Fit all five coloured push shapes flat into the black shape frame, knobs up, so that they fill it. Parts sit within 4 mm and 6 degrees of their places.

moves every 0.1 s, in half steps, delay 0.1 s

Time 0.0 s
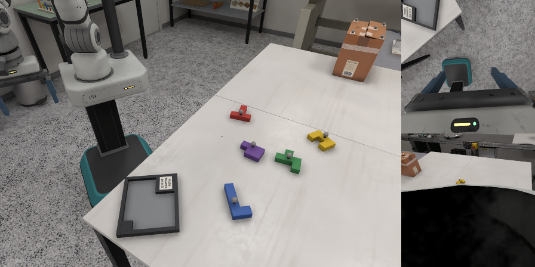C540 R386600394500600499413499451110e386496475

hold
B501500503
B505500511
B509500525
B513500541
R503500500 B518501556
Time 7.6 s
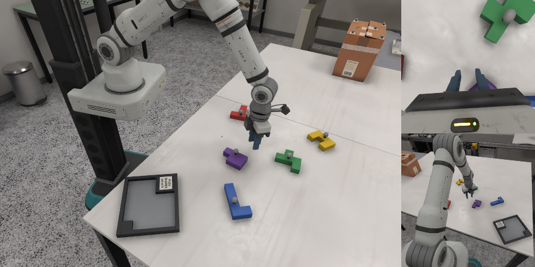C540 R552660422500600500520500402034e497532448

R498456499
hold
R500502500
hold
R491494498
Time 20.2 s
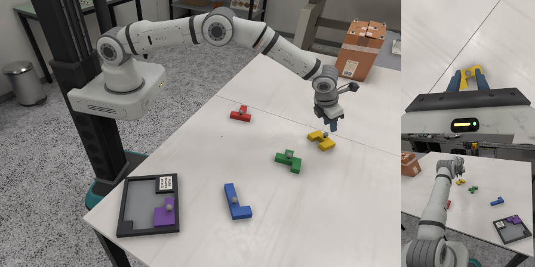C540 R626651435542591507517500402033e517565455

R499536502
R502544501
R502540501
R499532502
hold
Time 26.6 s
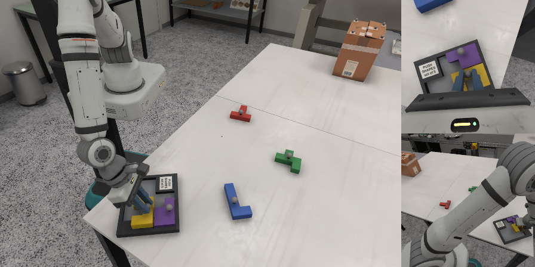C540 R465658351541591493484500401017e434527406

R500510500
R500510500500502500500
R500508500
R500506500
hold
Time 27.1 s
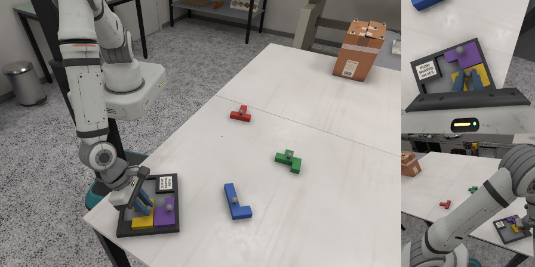C540 R465660351541591493483500401017e434528405

hold
hold
R500500500500500500515
R500500500500500500511
hold
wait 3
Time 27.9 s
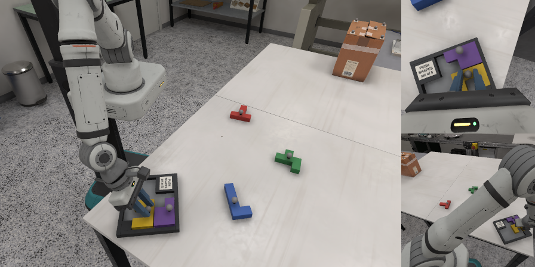C540 R465661351541591492483500401028e434528405

R500496500
R500478500
R505456504500496500505
R528440516500484503500
R559440530502472507500
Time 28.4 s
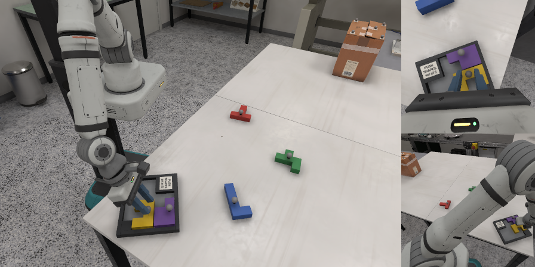C540 R466655352541591493485500401030e434525407

R588462545501462511500
R605486553500458513500
R610498556501456511500
R610500556499456510500
R610500556496456510500
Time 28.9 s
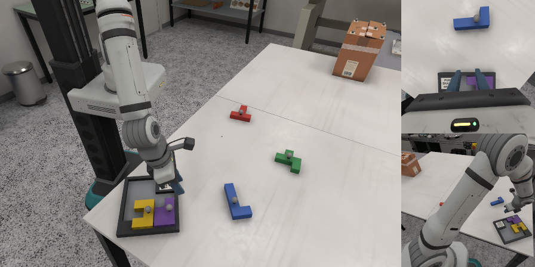C540 R493648365531595508524500403033e452521417

R610500556496458510500
R609500554496458510500
R609502554495456509500
R610502553495456509500
R610500553493456508500
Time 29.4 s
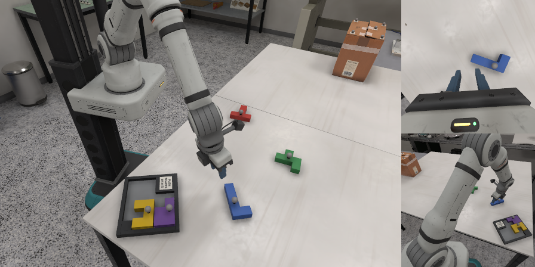C540 R519648379519597513557500418033e467523422

R612500551492458509500
R612500551491458508500
R612500551492456506500
R610500550490456505500
R610500550490456505500
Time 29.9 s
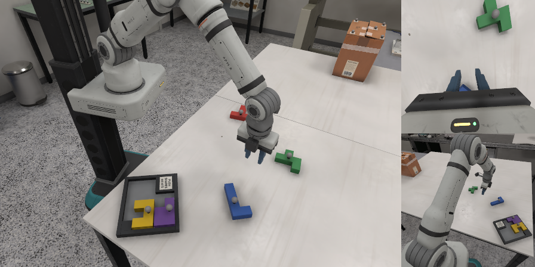C540 R548648392506599510584500446033e486531431

R612500551490458505500
R611502549490458502500
R605506546490460502500
R582514537492468501500
R554520523494476500500
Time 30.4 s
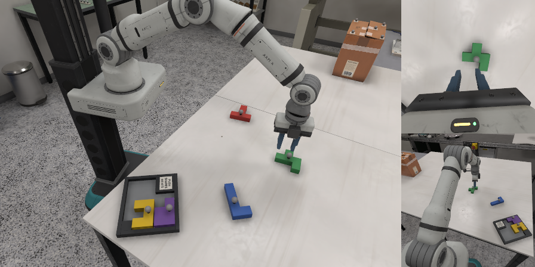C540 R577649405499600502598501481033e502545440

R525514511
R507504504498496499500
hold
hold
R500512500
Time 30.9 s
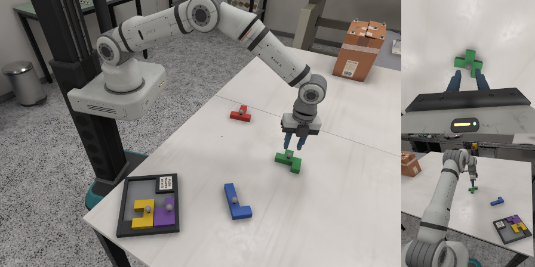C540 R582651407499600500599500489033e507551443

R500524500
R500538500
R501544498
R500540500
R500530500
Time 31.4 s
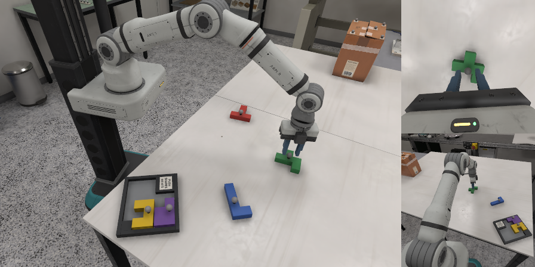C540 R582660407499600500599501488033e508555442

R500516500
hold
hold
R499498502501500498476
hold
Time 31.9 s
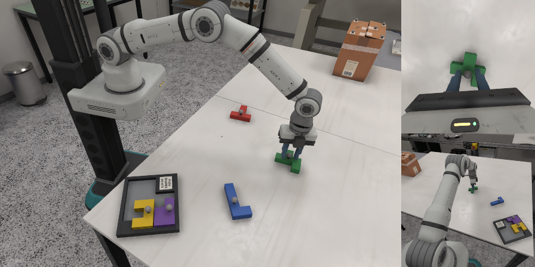C540 R582663407500600500599500488033e509557442

R498498499500500500500
hold
R500500500
hold
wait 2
R500476500
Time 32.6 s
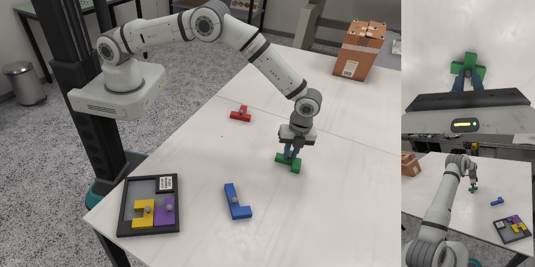C540 R582663407500600500599500488017e509557442

R497450500500502500500
R490418496500512500500
R474406491500524500500
R442424479500544500500
R408458468500562500500
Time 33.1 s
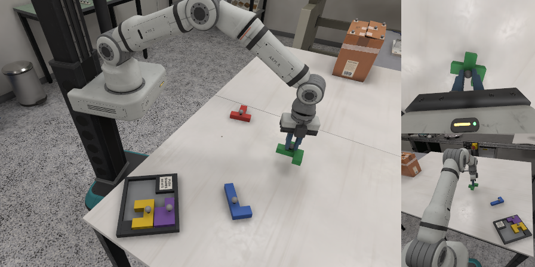C540 R579649406500600500598500480017e505547443

R392484463502572501500
R389494463502574501500
R389498463500574503500
R388498461499572502500
R389498460499572502500
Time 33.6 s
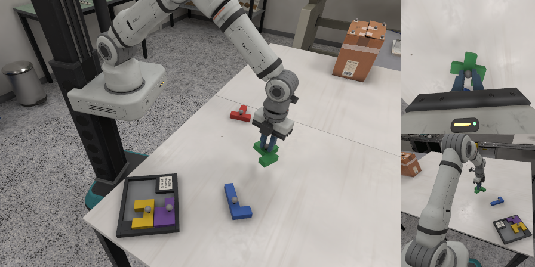C540 R550643396500600501563500422017e487527438

R389498460502572501500
R389500463502574501500
R389500463500574500500
R389498463499572502500
R391498461500572503500
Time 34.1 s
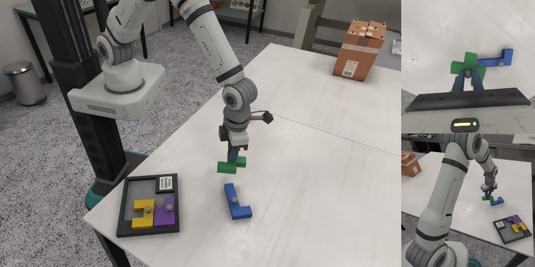C540 R521643386501600500501500400017e472519432

R391500461502572501500
R391500461500572500500
R391498461500572500500
R391498461499574502500
R391502461499574502500
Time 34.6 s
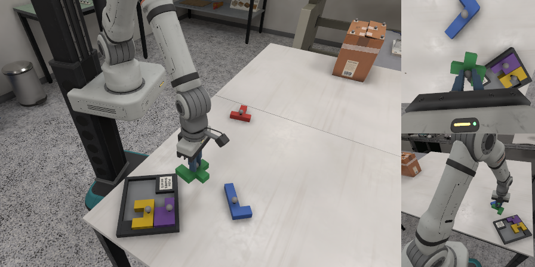C540 R495643376502600500445501416017e460515428

R394510464499570502500
R413530470500562500500
R437548478502548501500
R466552487502528501500
R488542495499510502500
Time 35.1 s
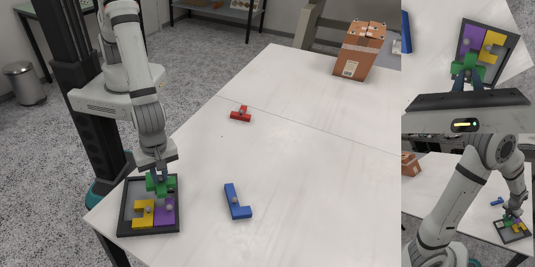C540 R471649368502600500408501461017e449516421

R500524500
hold
hold
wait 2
R503500500
hold
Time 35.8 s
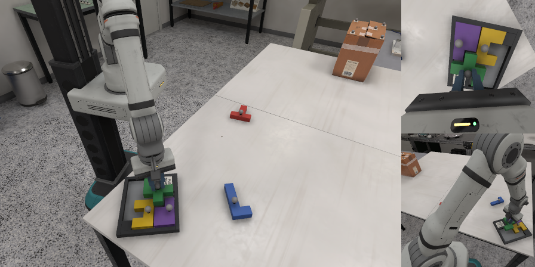C540 R470655367501600499406501465017e450519417

R502502501499500502500
R500504500
R500506500
R500508500
R500510500
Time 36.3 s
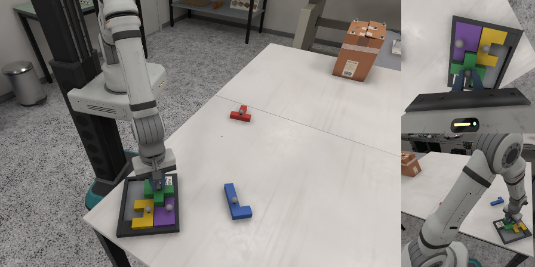C540 R470656367500600499406500465017e450520417

R500510500
R500510500
R500510500
R500510500
R501512498
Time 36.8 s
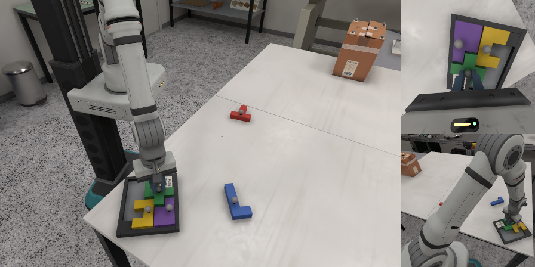C540 R470659367500600499406500465017e451522415

R501512498
R500510500
R500504500
hold
hold
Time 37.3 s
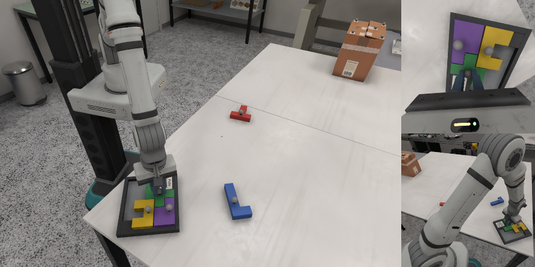C540 R470661367501600499406500465017e452523414

R500500500500500500515
R500500500500500500511
hold
hold
R500496500
R500476500
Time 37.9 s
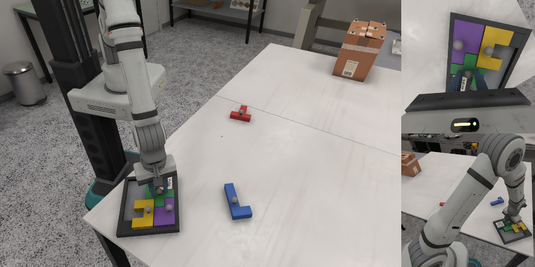C540 R470661367501600499406500465028e452523414

R505454507500498500505
R521438528500494500500
R540440555500490500500
R557462581500486500500
R566486594500484500500
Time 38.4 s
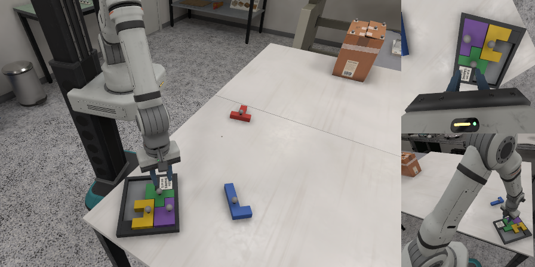C540 R476649375501600498408500460033e453514426

R573498600502484501500
R573500600503484500500
R571500601501484498500
R571500601501484498500
R574500601500484500500
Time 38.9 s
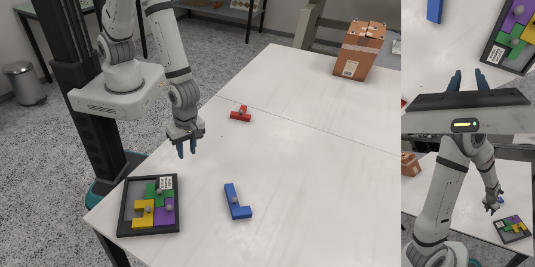C540 R493648398501600499414500448033e461510437

R574500601502484501500
R574500601503482500500
R574500601503484500500
R573500600501484498500
R573500600501484498500
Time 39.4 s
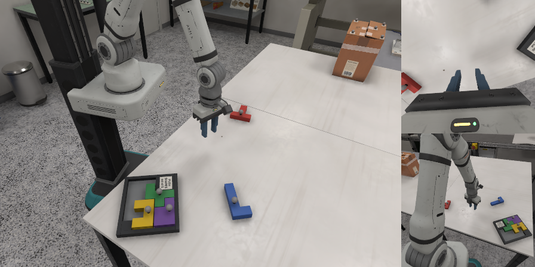C540 R512648425500600499423499436033e472509451

R574500601501484498500
R574502601502484501500
R574502601502482501500
R575500599503482500500
R574502598501484498500
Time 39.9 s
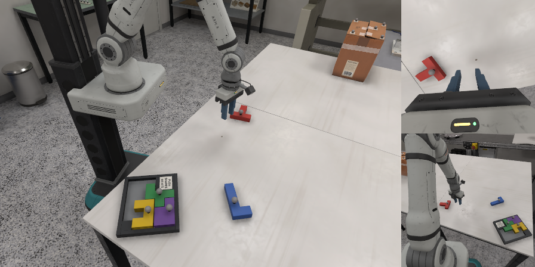C540 R531648451499600499433499426033e482512466

R569508591501486498500
R553516570501488498500
R533518544503492500500
R517512520
hold
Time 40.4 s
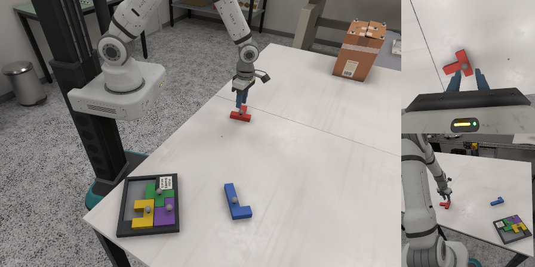C540 R546651471500600500442500418033e491517476

hold
R498500499
hold
R500504500
R502512501
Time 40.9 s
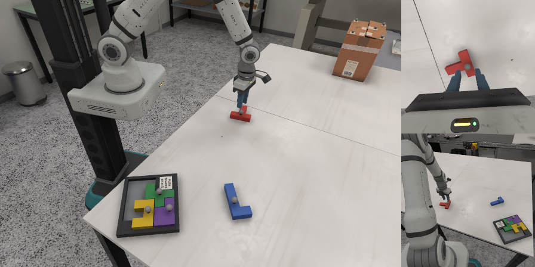C540 R547651472500600500442500418033e491518477

R502524501
R502538501
R502546501
R500542503
R499530502
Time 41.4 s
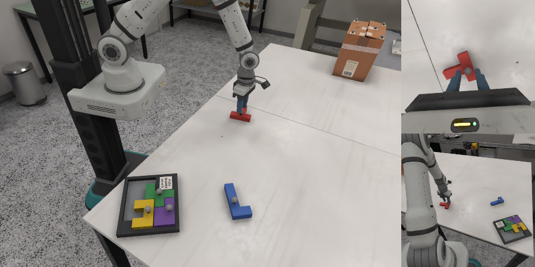C540 R547659473500600501442500418033e496522476

R498514499
hold
hold
R500498500498500499476
hold
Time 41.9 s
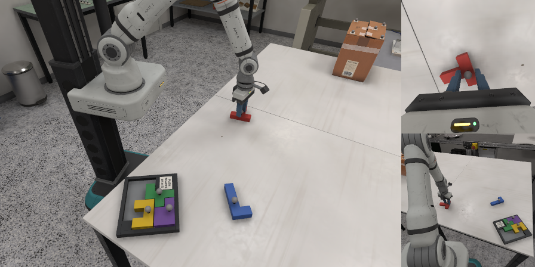C540 R547663473500600501442500418033e498525476

hold
hold
hold
hold
hold
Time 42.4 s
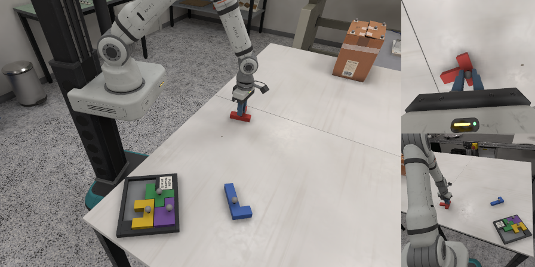C540 R547663473500600500442500418017e498524476

hold
R499476502
R498450499
R491418492500510500500
R479404479502522501500
R451424453500544500500
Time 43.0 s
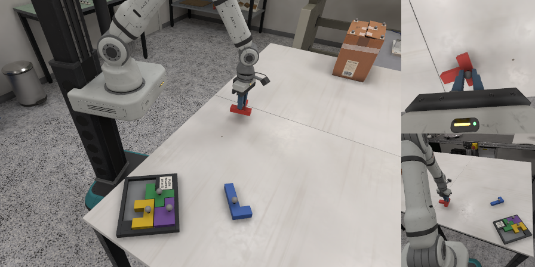C540 R546651472501600500439500421017e492519477

R424460426500564500500
R410486412499574502500
R408494410499574502500
R410498412499574502500
R408500410500574500500
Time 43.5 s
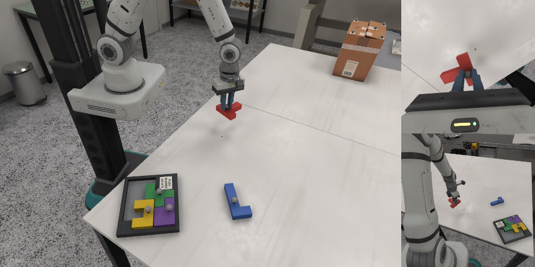C540 R526643452501600500405500468017e476507468

R408500410500574500500
R408500410499574502500
R408500410499574502500
R410500409499574502500
R408500407499574502500
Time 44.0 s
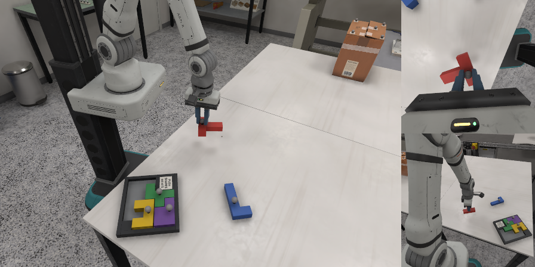C540 R502643428501600500406501534017e464504456

R410500409499574502500
R410500409499574502500
R410500409499574502500
R408500407497574503500
R408502407497574503500
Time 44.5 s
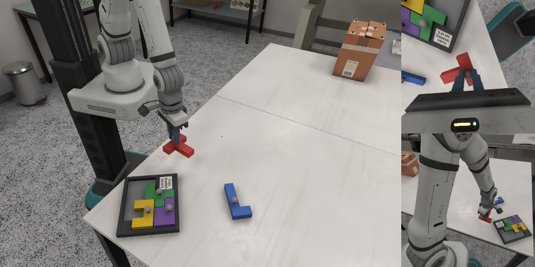C540 R478643404501600500448500585017e452503444

R410504409499574502500
R413510411499574502500
R426530423499564502500
R445548442499550502500
R471554470499530502500
